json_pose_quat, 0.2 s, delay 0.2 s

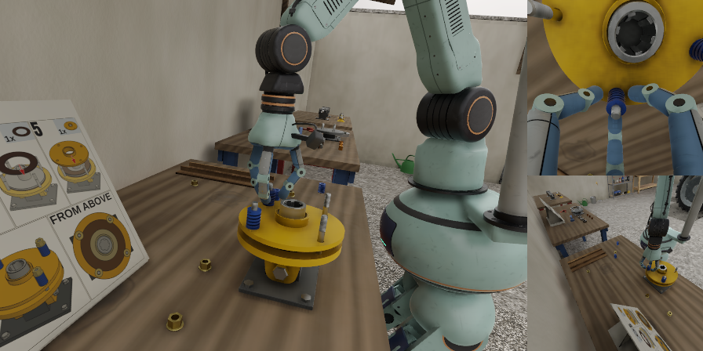R 331 259 950, -3 0 -100, 89 45 -2, 33, tips 0 -24 146, 22 13 146, -21 12 146. Base. Camera 230 812 1145, 20 -94 -28, -97 -24 11
{"arm": {"position": [0.331, 0.259, 0.950], "rotation": [0.013, -0.524, -0.852, 0.006], "gripper": 0.033, "thumb": [0.000, -0.024, 0.146], "index": [0.022, 0.013, 0.146], "middle": [-0.021, 0.012, 0.146]}, "base": [0.000, 0.000, 0.000]}

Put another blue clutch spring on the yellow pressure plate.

{"arm": {"position": [0.331, 0.259, 0.965], "gripper": 0.038, "thumb": [0.000, -0.027, 0.146], "index": [0.023, 0.013, 0.147], "middle": [-0.023, 0.013, 0.146]}}
